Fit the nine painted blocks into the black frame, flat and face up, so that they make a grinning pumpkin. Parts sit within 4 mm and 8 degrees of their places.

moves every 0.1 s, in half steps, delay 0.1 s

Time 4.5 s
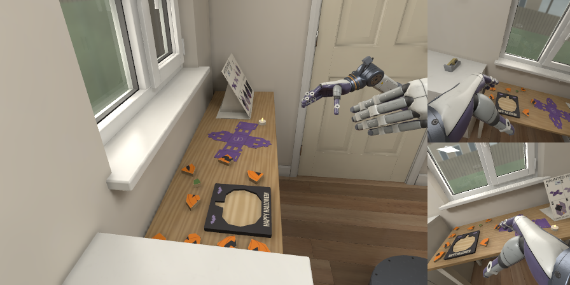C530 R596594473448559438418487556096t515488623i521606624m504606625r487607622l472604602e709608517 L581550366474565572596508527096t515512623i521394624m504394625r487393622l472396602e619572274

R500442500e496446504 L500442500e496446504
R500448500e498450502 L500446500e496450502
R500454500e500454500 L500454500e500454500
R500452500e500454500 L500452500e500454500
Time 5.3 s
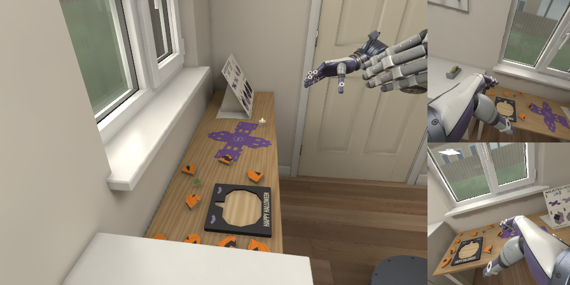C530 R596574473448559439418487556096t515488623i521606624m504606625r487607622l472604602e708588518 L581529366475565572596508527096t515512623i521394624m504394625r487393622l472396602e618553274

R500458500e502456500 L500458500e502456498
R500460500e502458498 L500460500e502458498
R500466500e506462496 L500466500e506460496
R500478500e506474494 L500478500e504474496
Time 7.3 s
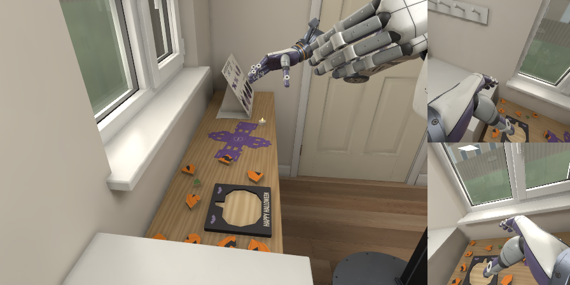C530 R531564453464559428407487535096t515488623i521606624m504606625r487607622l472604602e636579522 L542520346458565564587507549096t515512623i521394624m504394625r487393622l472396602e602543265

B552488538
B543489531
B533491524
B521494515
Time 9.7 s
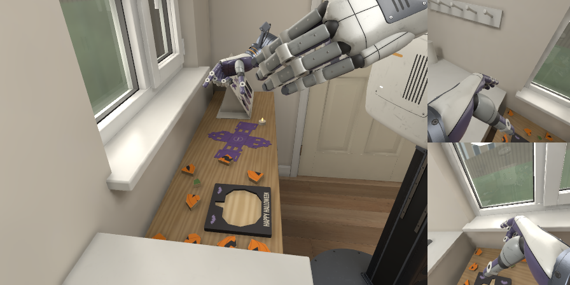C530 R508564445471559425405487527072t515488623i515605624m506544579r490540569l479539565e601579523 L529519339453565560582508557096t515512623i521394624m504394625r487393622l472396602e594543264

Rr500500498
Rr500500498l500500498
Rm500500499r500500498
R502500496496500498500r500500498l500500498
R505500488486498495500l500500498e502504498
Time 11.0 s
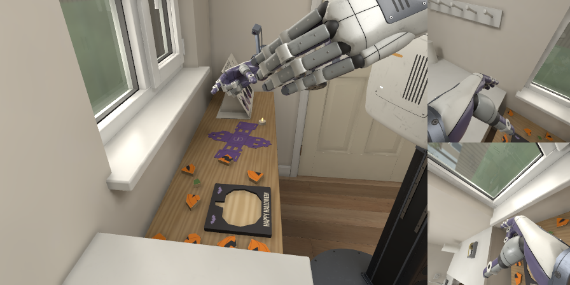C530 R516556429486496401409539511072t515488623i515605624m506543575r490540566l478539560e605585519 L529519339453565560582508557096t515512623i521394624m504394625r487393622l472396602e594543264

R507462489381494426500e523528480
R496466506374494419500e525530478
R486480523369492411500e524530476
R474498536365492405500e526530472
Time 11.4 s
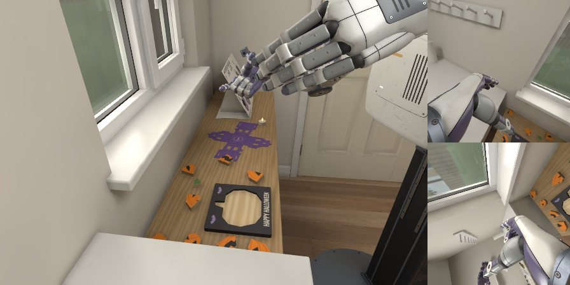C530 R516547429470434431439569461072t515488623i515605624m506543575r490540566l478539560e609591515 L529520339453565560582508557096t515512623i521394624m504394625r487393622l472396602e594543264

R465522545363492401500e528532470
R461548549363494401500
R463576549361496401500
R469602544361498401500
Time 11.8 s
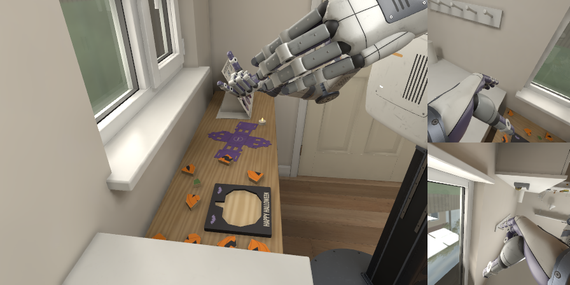C530 R507552440423436496480530407072t515488623i515605624m506543575r490540566l478539560e615596510 L529519339453565560582508557096t515512623i521394624m504394625r487393622l472396602e594543264

R480620533363502405500e536532463
R493634521369506407500e532524468
R506638506378510412500e528518472
R520638495386514418500e528516474
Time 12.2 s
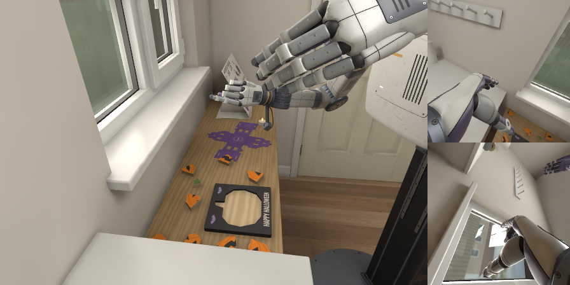C530 R503579447404509526473456415072t515488623i515605624m506543575r490540566l478539560e621601503 L529519339453565560582508557096t515512623i521394624m504394625r487393622l472396602e594543264

R531632484394518423500e526514476
R538620475407518428500e523512478
R544608471419520433500e521510479
R546592469432520441500e517510483
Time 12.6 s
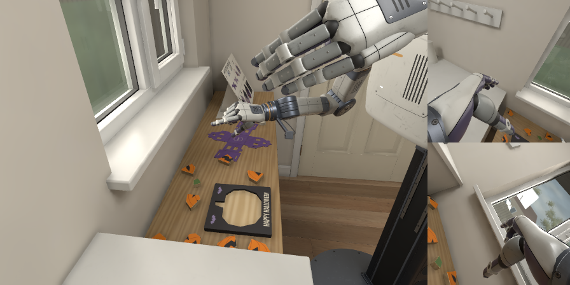C530 R510606443427568507436434461072t515488623i515605624m506543575r490540566l478539560e626604498 L529519339453565560582508557096t515512623i521394624m504394625r487393622l472396602e594543264

R544574471444518450500e515508485
R538558475457514461500e511506489
R531540480468512470500e509504491
R519526487481508481500e504502496
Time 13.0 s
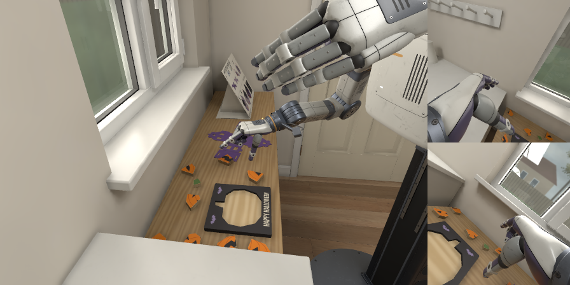C530 R520622436453587485413452493072t515488623i515605624m506543575r490540566l478539560e629605496 L529520339453565560582508557096t515512623i521394624m504394625r487393622l472396602e594543264

R510512493491504491500
hold
hold
hold
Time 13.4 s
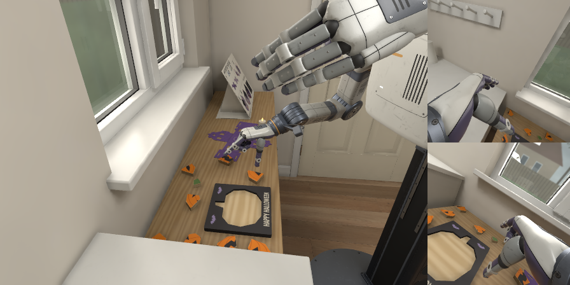C530 R521623435456588482411455496072t515488623i515605624m506543575r490540566l478539560e629605495 L529519339453565560582508557096t515512623i521394624m504394625r487393622l472396602e594543264

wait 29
R490502503498500494500t500503501i500494501
R476504504497500484500t500512502i500483502
R451510509494504472500t500511501i500483501
R431518513491510461500t500513500i500487500
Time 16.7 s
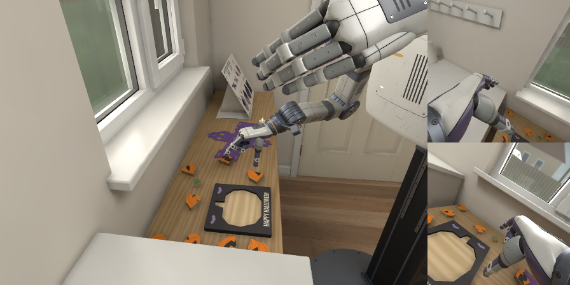C530 R519624436462591481408461497059t515495625i515594625m506543575r490540566l478539560e621605497 L529519339453565560582508557096t515512623i521394624m504394625r487393622l472396602e594543264

R407526519487524453500t500509500i500489500
R395530519485538451500t500511500i500494500
R389534520485556457500t500512500i500495500e376524414
R393538520486568465500t500504500i500495500m500500499e391518399
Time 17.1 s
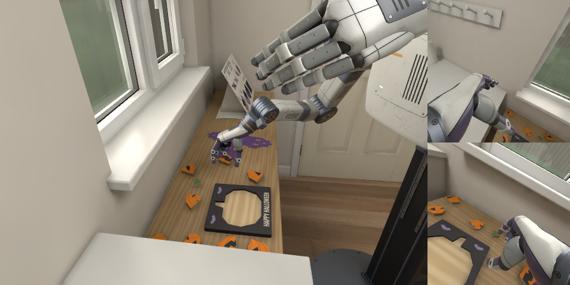C530 R501630439487596476402491518039t515508625i515581625m506543575r490540566l478539560e596609488 L529519339453565560582508557096t515512623i521394624m504394625r487393622l472396602e594543264

R407538519486576479500t501517498i502481497m500500497r500501498l501501498e421516397
R425534515488580495500t500499500i500499500m501500500r500501500l501500500e447514401
R451528511493578509500t501516498i501487498m500500499r500500499l500500499
R470526506497576518500t500495500i499509501m500500502r500500501l500500501e495512432
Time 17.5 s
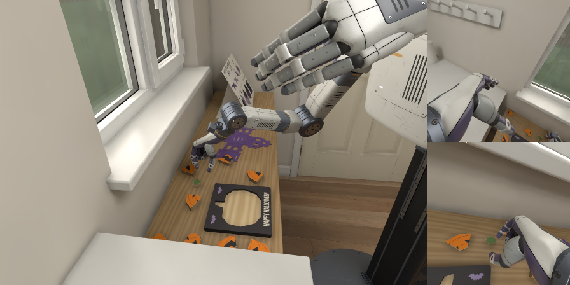C530 R484637442487595473423507563025t516518624i516572625m506543573r490541565l479539559e584612469 L529520339453565560582508557096t515512623i521394624m504394625r487393622l472396602e594543264

R490530503500564522500t499497500m500500501e504508466
R500538500502552524500i499510501e506504494
R504536500501534518500e508504499
R504528500501520510500
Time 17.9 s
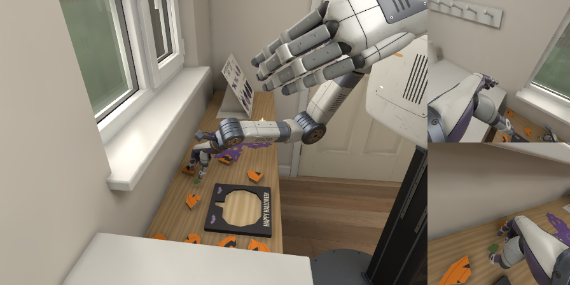C530 R481643443464592482453500588030t515516624i515578625m506543574r490540566l479539560e585613465 L529520339453565560582508557096t515512623i521394624m504394625r487393622l472396602e594543264

R502514500t500499500
hold
hold
hold
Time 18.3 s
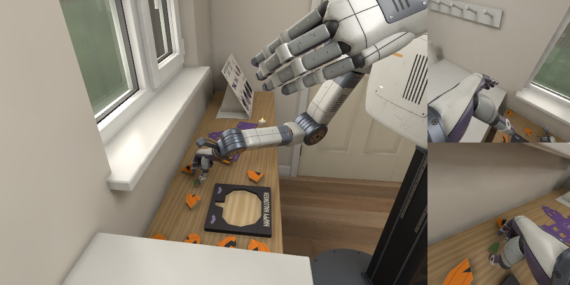C530 R481645443461591484458499591031t515515624i515578625m506543574r490540566l479539560e585613464 L529519339453565560582508557096t515512623i521394624m504394625r487393622l472396602e594543264

R500514500500498502500t500505500i500495500
R498528500502496502500
R500534500t500505500i500495500
R500524500t500504500i500495500
R502514500t500504500i500495500
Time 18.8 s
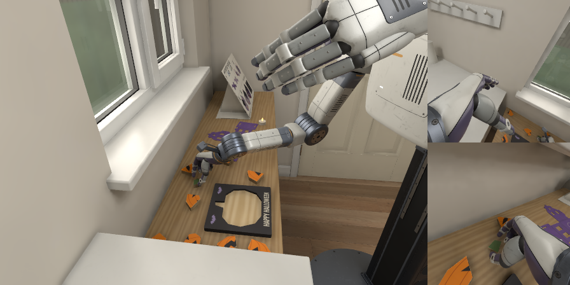C530 R481650443461590484457497590023t515520624i515573625m506543574r490540566l479539560e586614464 L529520339453565560582508557096t515512623i521394624m504394625r487393622l472396602e594543264

Rt500504500i500495500
Rt500504500i500495500
Rt500504500i500495500
Rt500504500i500495500
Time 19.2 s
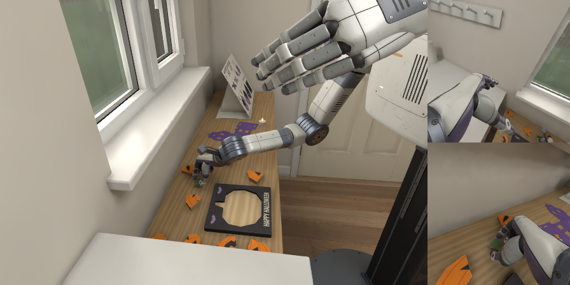C530 R481651443461590484457497590016t515524624i515567625m506543574r490540566l479539560e587614464 L529519339453565560582508557096t515512623i521394624m504394625r487393622l472396602e594543264

Rt500499500i500499500
Rt500503499i500496499m500500499r500500499l500500499
Ri500497499m500500497r500500498l500500498
Rt500506499i500496499r500500497l500500497
Rm500500497
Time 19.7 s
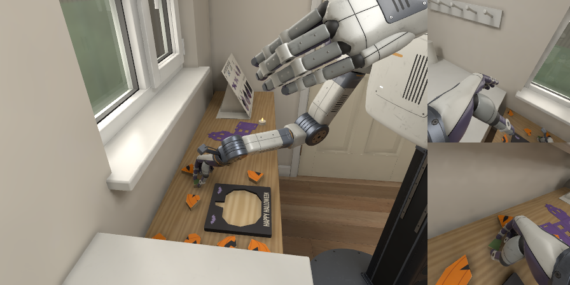C530 R481651443461590484457497590014t515525624i515566625m507543573r490540564l479539558e587614464 L529519339453565560582508557096t515512623i521394624m504394625r487393622l472396602e594543264

Rm500500498r500501498
R498494500t501504499m500500498l500500499
R500482500
R502468498500498498500
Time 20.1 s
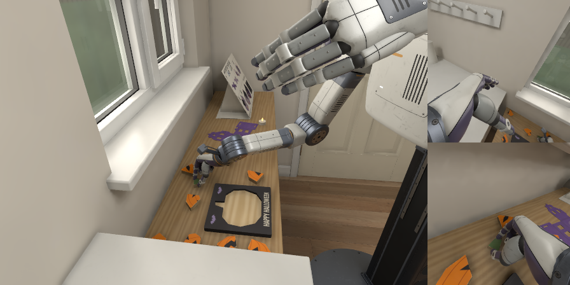C530 R481650443461590484457497590014t515526624i515566625m507544570r490541562l478539556e586614464 L529519339453565560582508557096t515512623i521394624m504394625r487393622l472396602e594543264

R506458494502494494500
R511452481501480486500e485492517
R522450464500464476500
R534458447498444472500
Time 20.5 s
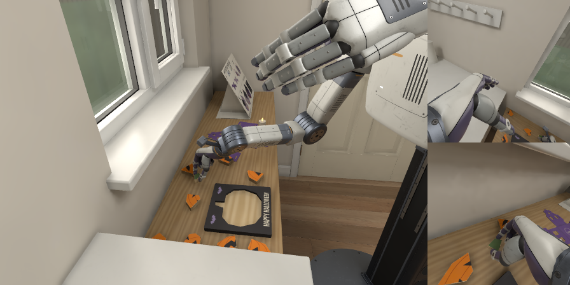C530 R483641440471593480446501584014t515526624i515566625m507544570r490541562l478539556e584613467 L529520339453565560582508557096t515512623i521394624m504394625r487393622l472396602e594543264

R547474431494426474500
R559492422491416485500
R564502417486412499500e532494560
R563516421485418513500t499504500i501496499e545494565
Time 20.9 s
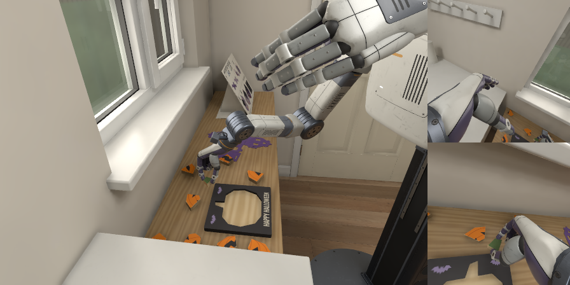C530 R495638425495594467412511546014t515526624i515566625m507544570r490541562l478539556e586611475 L529519339453565560582507557096t515512623i521394624m504394625r487393622l472396602e594543264

R557536432486430523500
R543544451488448525500
R528538470491468519500
R513524485495484512500
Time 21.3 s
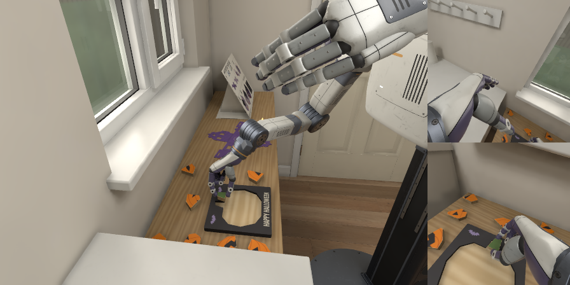C530 R503644414496591459400500510014t514525625i515565625m507544570r490541562l478539556e595611484 L529519339453565560582508557096t515512623i521394624m504394625r487393622l472396602e594543264

hold
R502502498498498502500
R500500500
hold
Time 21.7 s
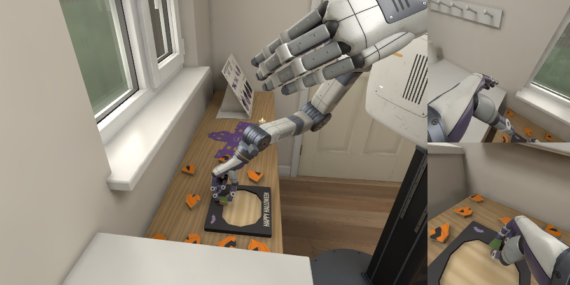C530 R504646413495590458400497507014t514525625i515565625m507544570r490541562l478539556e596611484 L529519339453565560582508557096t515512623i521394624m504394625r487393622l472396602e594543264

hold
R498504502500502500500
R496506502
R498512500t501504499
R500514500
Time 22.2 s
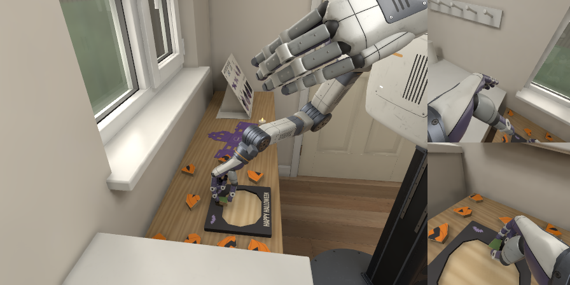C530 R503647414494590458400497508014t514525625i515565625m507544570r490541562l478539556e596611484 L529519339453565560582508557096t515512623i521394624m504394625r487393622l472396602e594543264

R500512500
R498508500
R492504501
R486502503
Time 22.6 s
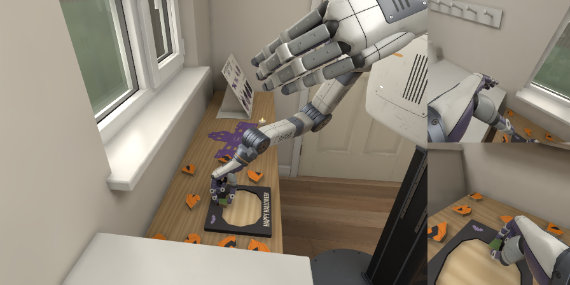C530 R503649414495590458400498508014t515525624i515565625m507544570r490541562l478539556e596611483 L529519339453565560582508557096t515512623i521394624m504394625r487393622l472396602e594543264

R482498505
R484498507500502500500
hold
hold
